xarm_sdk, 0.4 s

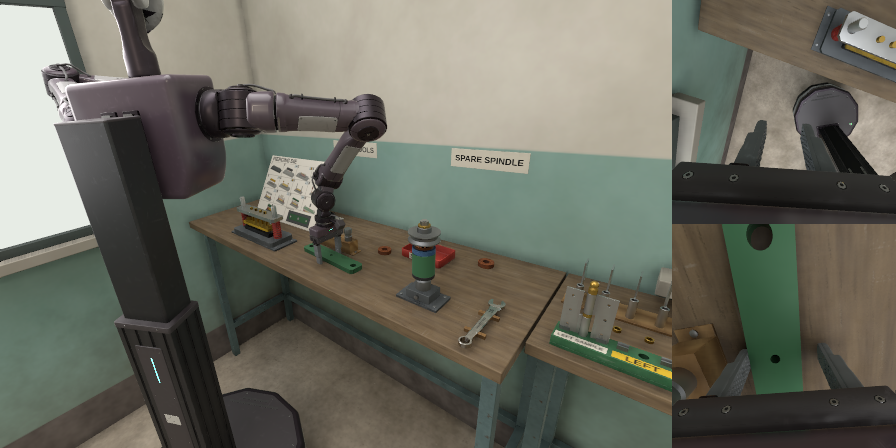R 327 -327 16, 1 -1 -100, -82 57 -1, 75. L 442 270 316, 0 0 -100, -27 -96 0, 38. Base. Camera -684 -657 561, 89 26 -37, 25 -97 -8
right.set_servo_cartesian([327.1, -326.5, 16.2, -179.1, 0.2, -124.8])
right.set_gripper_position(577)
left.set_servo_cartesian([441.8, 269.8, 315.8, 179.8, 0.0, -15.5])
left.set_gripper_position(297)
base.move(0.0, 0.0, 0.0)

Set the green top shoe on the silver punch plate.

right.set_servo_cartesian([319.8, -322.7, 14.8, -180.0, 0.0, -124.4])
right.set_gripper_position(268)
left.set_servo_cartesian([440.7, 270.5, 316.2, 179.7, 0.0, -15.5])
base.move(-0.2, 0.2, 0.0)
